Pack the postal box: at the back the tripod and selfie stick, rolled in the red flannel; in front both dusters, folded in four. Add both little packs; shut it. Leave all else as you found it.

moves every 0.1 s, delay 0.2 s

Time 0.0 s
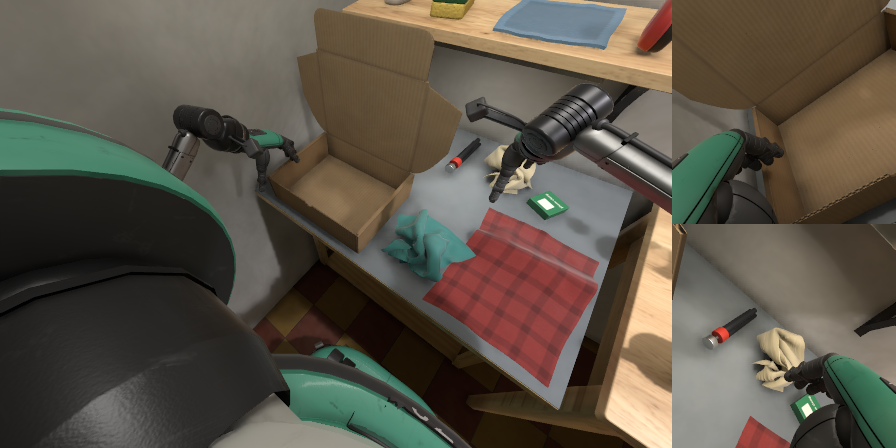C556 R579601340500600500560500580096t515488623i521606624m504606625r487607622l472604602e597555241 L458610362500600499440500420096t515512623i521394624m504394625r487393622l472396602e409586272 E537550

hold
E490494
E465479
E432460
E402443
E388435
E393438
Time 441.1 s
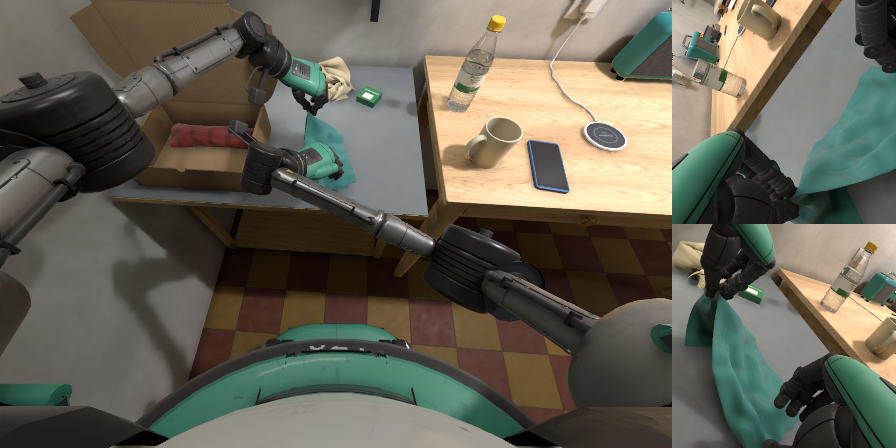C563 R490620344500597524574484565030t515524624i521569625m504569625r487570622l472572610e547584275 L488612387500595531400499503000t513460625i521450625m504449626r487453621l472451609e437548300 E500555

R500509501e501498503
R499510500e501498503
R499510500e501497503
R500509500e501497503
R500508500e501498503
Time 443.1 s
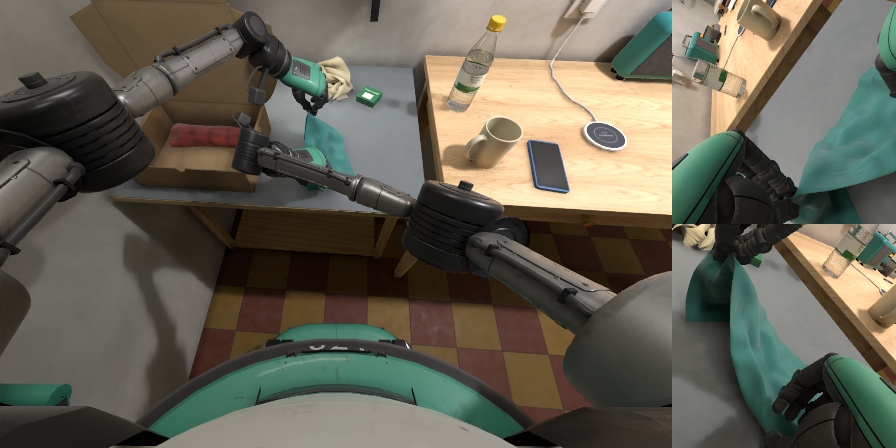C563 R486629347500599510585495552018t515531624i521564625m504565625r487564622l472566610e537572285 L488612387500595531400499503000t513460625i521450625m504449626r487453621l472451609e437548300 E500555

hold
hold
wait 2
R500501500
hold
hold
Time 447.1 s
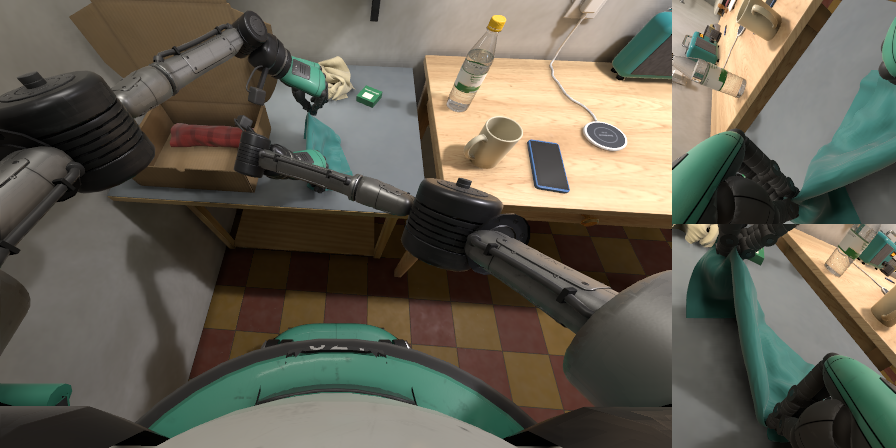C563 R486631347500599510585495552000t513549622i521547625m504549625r487547622l472549609e537571285 L488612387500595531400499503000t513460625i521450625m504449626r487453621l472451609e437548300 E500555

hold
hold
R501501500
hold
R500500500
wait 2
R501495499502499500500 L501499500
R502489498503498500500e510498505 L502498501
R503487498503497499500e512495507 L503497501
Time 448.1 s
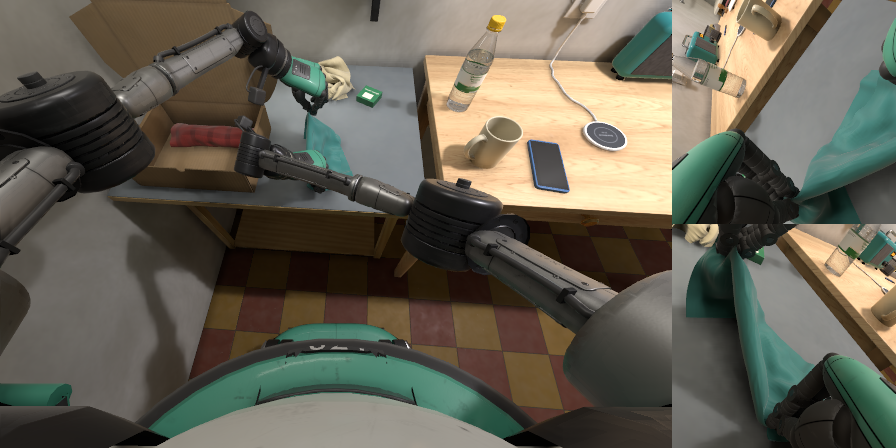C563 R486631347500599510585495552000t513549622i521547625m504549625r487547622l472549609e537571285 L488612387500595531400499503000t513460625i521450625m504449626r487453621l472451609e437548300 E500555

R502486498503497499500e511494507 L503497501
R502487497503497499500e511495507 L503497500
R502487497502497500500e511495507 L502497500
R503487497502498500500e511494506 L502497500
R503488496503498499500t502494502i499503501m500501501r500503500l500504500e510494506 L503496500
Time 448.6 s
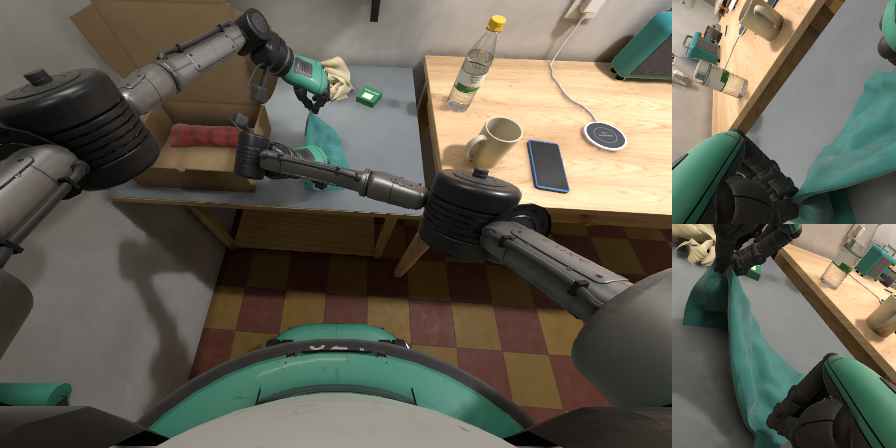C563 R487625346500599516582491556000t513549622i521547625m504549625r487547622l472549609e543569288 L489611388500595531400499503000t513460625i521450625m504449626r487453621l472451609e439547300 E500555

R503488496503497499500e510495505 L504496500
R503488496502497500500i500503501r500503500 L503496500499499500500
R503487497502498500500t502499500i501500500 L504495499
R503488496502498499500t501496500i501501500m499501500 L504496499
R503489496502498499500m499502500 L504496499501500499500e495495500
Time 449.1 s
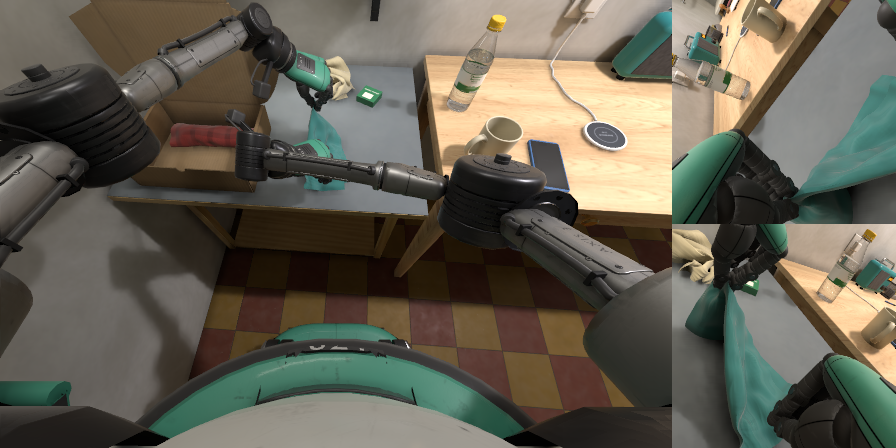C563 R488618344500598521579488560000t513548623i521550626m504550626r487550622l472552609e549567291 L491609388500595531400499502000t513460625i521450625m504449626r487453621l472451609e439547300 E500555

R504489496t500496500 L504495499501499499500e493495500
R505489496501499500500t500498500i501501501m500501501 L503495498
R504489495501498499500 L505495498
R504489494501498499500m499501501 L505494498501500500500
R505489495501498499500t500498500m499502501 L505494497
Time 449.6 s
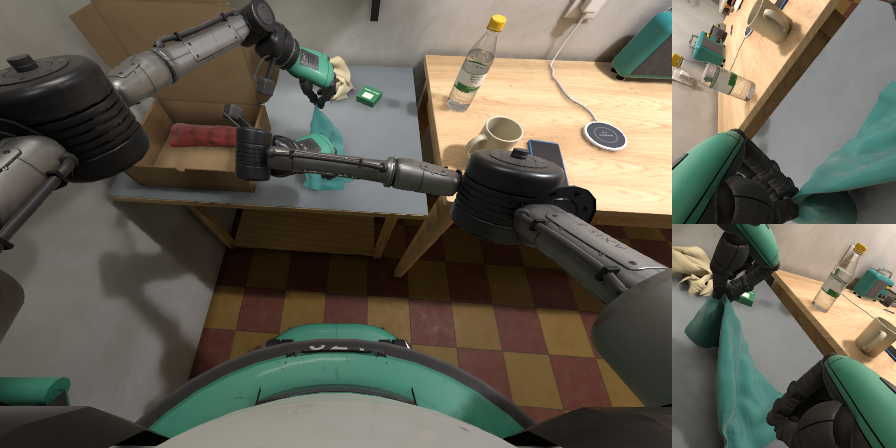C563 R490612342500597523577485562000t513547621i523550625m503550625r487551622l472553609e553566292 L493607387500595531400500501000t513460625i521450625m504449626r487453621l472451609e437545300 E500555

R505489495502498500500 L505494497501499500500
R504489494502498500500 L506494496
R505489494t500498501i501502501e508489506 L506493496500499499500
R505489494501498499500t500498500e508481509 L506492496
R506489494501498499500e508479510 L506492496
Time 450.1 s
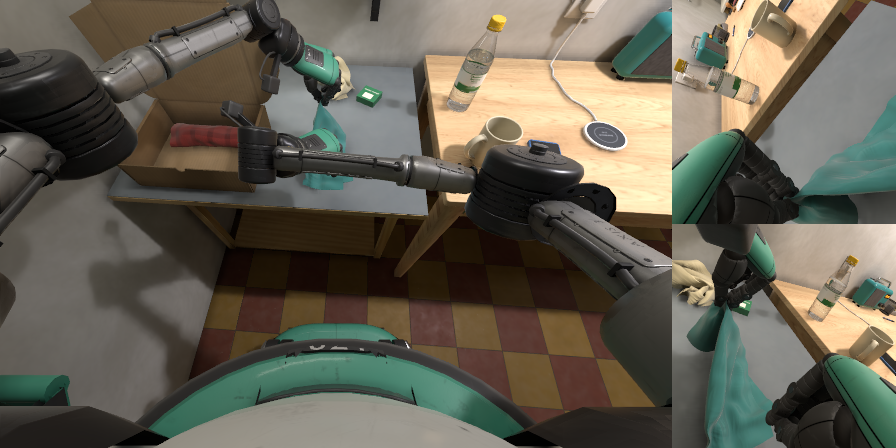C563 R493607340500596526575483564000t513547621i523549625m502551626r487551622l472553609e557565293 L496604386500595532400500500000t513460625i521450625m504449626r487453621l472451609e435543300 E500555

R505489493501498499500e508480509 L506493496501500500500
R506490493e507481507 L506493495
R506490493501499500500i500501500e507481506 L507492495500499500500
R506490492501498500500t500499501e507482505 L507492495500499499500
R507490492501498499500m501499500e507483505 L507492494
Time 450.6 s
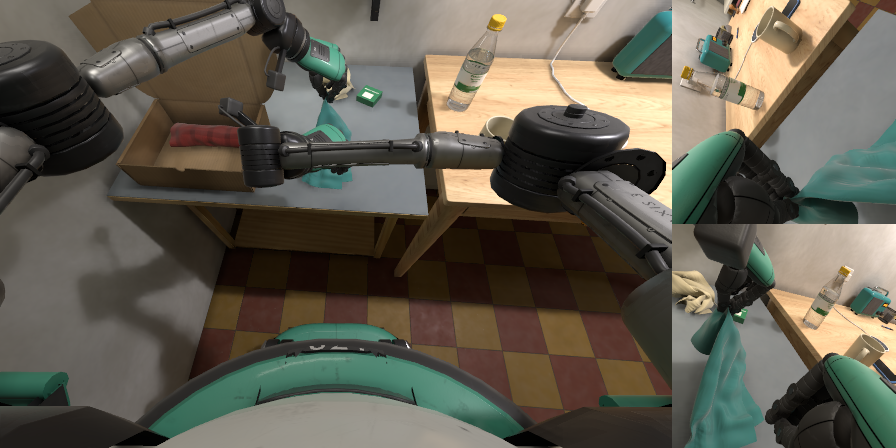C563 R496601336500596528572480566000t512546621i524550626m502552626r487551622l472553609e562554297 L499601384500594533400500499000t513460625i521450625m504449626r487453621l472451609e432542300 E500555

R507490493501498499500i500502501e507483504 L507491494501499500500
R506491493501498499500m501499499e506485503 L507492494
R504494495m500499499e503490502
L501498499
hold
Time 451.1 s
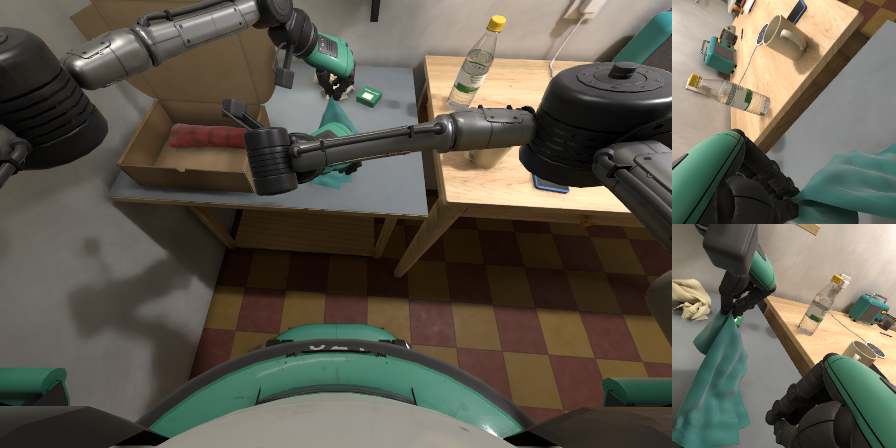C563 R499596332500595531570478568000t512545621i523550626m503552627r487551622l472553609e566546300 L503597381500594534400501497000t513460625i521450625m504449626r487453621l472451609e430539300 E500555

Rt500501500i500499500
hold
hold
Ri499499500m501498499
hold
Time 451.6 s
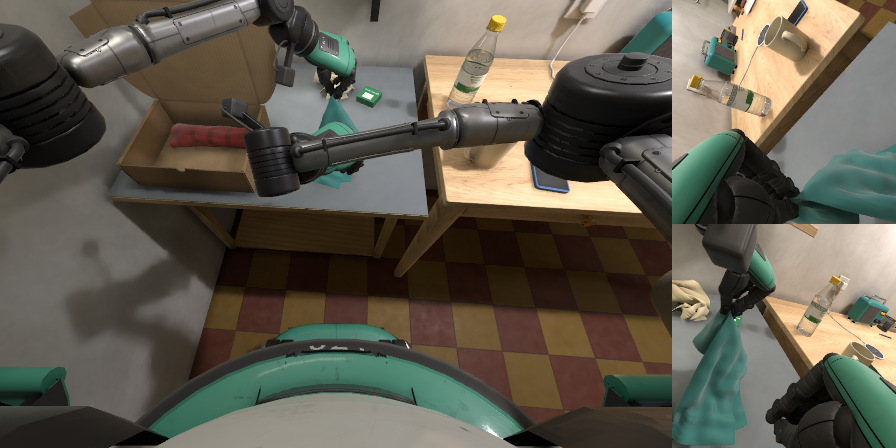C563 R500596332500595531570478568000t512545622i524551626m502552626r487551622l472553609e566545300 L503596381500594534400501497000t513460625i521450625m504449626r487453621l472451609e430539300 E500555

hold
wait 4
R507499496501495498500t500499501i499500500m500500499r500502500l500502501 L500497498500497499500
R515499493502489496500t500486503i501510502m500511502r499513502l498512502 L501494496499494498500
R518499492503487496500t500470502i501527502m498526501r499524501l498522502 L502491494499493497500
R518499493503487496500t500466501i500533500m500531499r500527500l499525501 L502491493499493497500
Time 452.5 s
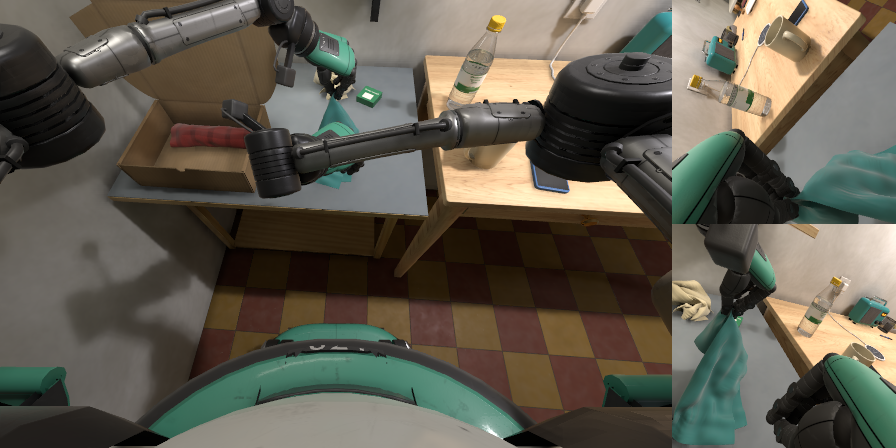C563 R501596331501595531567476570000t512545622i523551626m503552626r487551622l472553609e567544300 L503596380500594534400501496000t513460625i521450625m504449626r487453621l472451609e429538300 E500555

R518500493502487495500t501474500i500524499m501523499r501518499l501521499 L501491493499493497500
R517500493502487495500t501487500i498512498m502511499r501510499l502513498e524486495 L501491493499493497500
R517500492502487496500m501503499r501507499l502507498 L501491492499493497500
R517500493502487496500t501499500 L502491491499492497500
R517500493503487496500 L502490490499490497500
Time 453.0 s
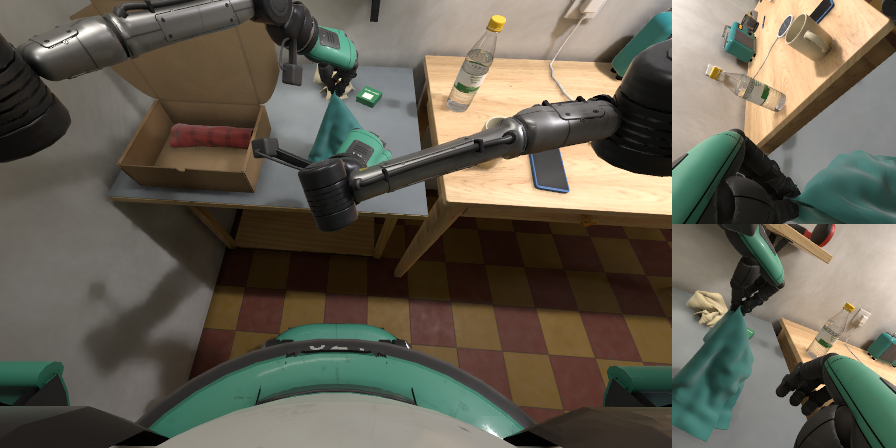C563 R510596328500593536546468583059t513510624i523584627m503584626r487580622l471583610e581539298 L504591377500595532402506482000t513460625i521450625m504449626r487453621l472451609e423535299 E500555

R517501493504486496500l500501500 L502489489498487496500e490481497
R517502493504486496500 L502487487498486495500e490479496
R518504493504486496500t501501500i499499499 L502486486498485496500
R518504493504487497500 L502486485498485496500
R517505493504487497500 L502487485497485496500
